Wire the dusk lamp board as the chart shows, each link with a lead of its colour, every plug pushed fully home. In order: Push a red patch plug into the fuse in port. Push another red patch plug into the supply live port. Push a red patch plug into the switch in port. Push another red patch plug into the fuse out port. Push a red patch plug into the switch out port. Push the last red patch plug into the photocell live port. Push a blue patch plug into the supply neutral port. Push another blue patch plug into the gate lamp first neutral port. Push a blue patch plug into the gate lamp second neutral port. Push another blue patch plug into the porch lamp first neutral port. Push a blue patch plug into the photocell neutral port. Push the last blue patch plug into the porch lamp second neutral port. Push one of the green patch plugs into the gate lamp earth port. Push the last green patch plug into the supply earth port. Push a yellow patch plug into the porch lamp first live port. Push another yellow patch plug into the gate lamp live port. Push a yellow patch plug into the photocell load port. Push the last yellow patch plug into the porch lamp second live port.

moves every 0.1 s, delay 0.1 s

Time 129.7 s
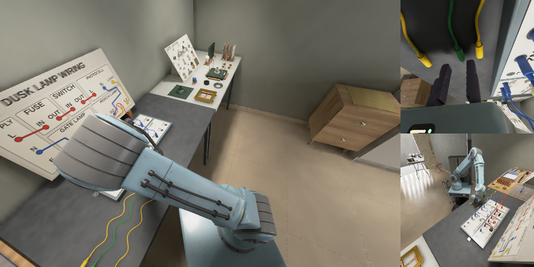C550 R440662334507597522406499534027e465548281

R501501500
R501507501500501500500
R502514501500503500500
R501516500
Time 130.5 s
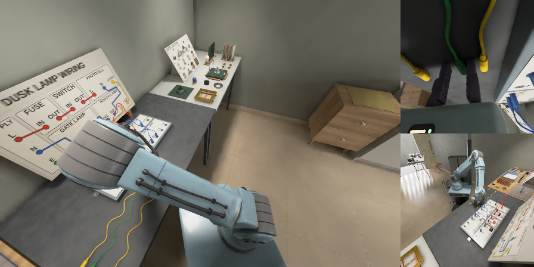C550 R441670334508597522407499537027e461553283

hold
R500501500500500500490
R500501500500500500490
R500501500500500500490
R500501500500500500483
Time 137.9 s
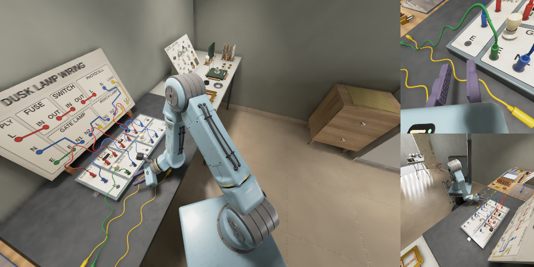C550 R426655312413530461460502592026e490561341

R503498455503483494500
R500499455504483494500
R497500455504483494500
R495500456504483495500
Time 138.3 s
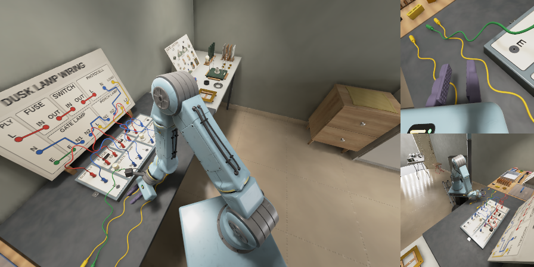C550 R427654292429540442437501578026e485555331

R492500456505483495500
R490500456506483495500
R487501457506483496500
R485502458505483496500
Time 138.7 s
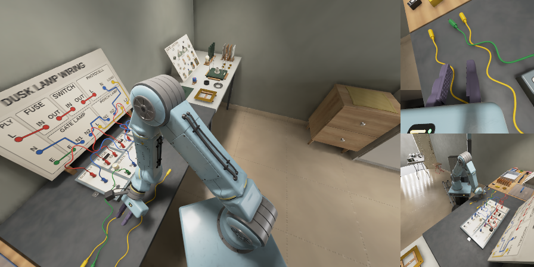C550 R423654273449550430420501559026e477552318

R483503458506483496500
R481503459506483497500
R479504461506483497500
R478506464507483498500
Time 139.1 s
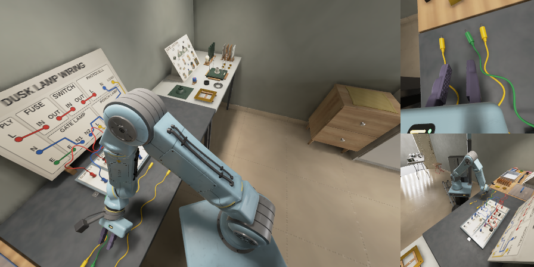C550 R416655254471558424407501537026e468553305

R478507468506485499500
R481508475505488499500
R486509483504491499500
R491509489502494499500
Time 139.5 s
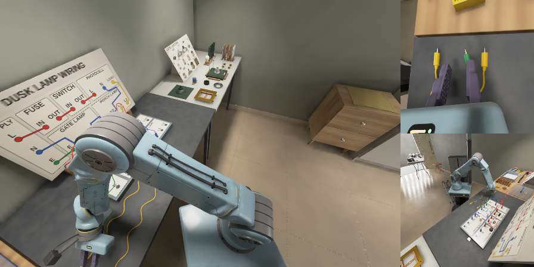C550 R407658241488565425401501516026e459557292

R495506496501498500500
hold
hold
hold
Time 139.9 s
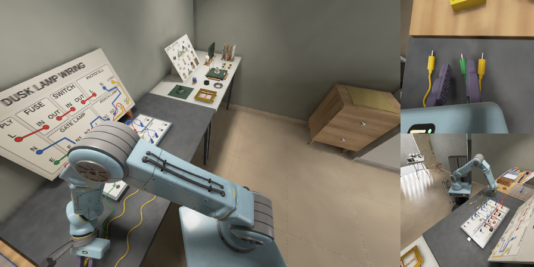C550 R405660239491567426401501513026e456560289

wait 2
R501507500500499500500
R501514499
R501517499500499500500
R501515500
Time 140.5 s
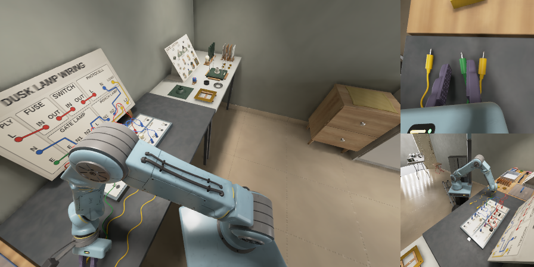C550 R405663239492566426401501512026e455563289

R500510501
R500506500
hold
R500501500
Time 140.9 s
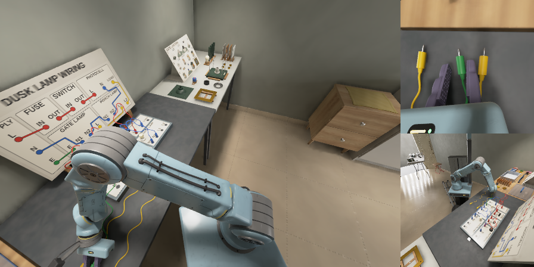C550 R405668239492566426401501511026e453566290

R500501500500499500473
hold
hold
hold
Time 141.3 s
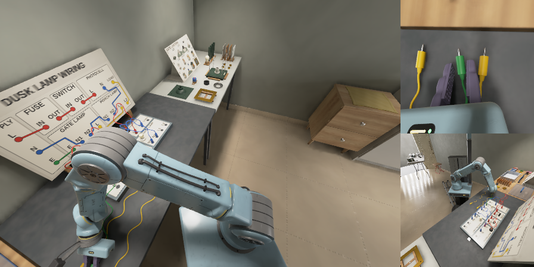C550 R405668239493566426401501511016e452567290

hold
hold
hold
hold
R500491500503500500500
